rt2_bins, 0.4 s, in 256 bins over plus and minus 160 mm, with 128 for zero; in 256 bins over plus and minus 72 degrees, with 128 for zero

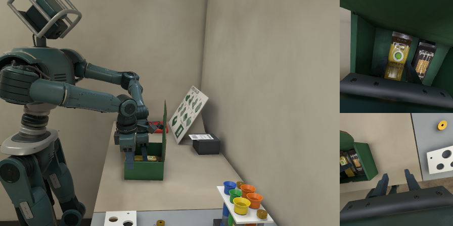R 460 -292 991, 7 17 -98, 10 -98 -17, 45. L 474 4 885, 13 1 -99, 10 -99 0, 47. Base. Camera 617 -1209 1403, -3 97 -24, 100 5 5

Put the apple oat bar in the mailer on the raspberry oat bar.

0 128 128 128 128 128 128 151 128 129 126 128 128 128 110 128 128 128
